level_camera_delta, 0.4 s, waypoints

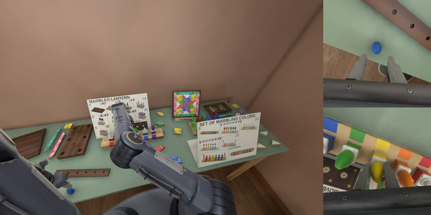R -239 641 446, 0 100 0, -79 0 -62, 24. L -481 656 118, 1 100 0, 87 -1 50, 40. Base. Camera 734, 0 67 74, 100 0 0

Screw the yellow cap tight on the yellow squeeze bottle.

R500499500500500500515 L500500501 B500500500
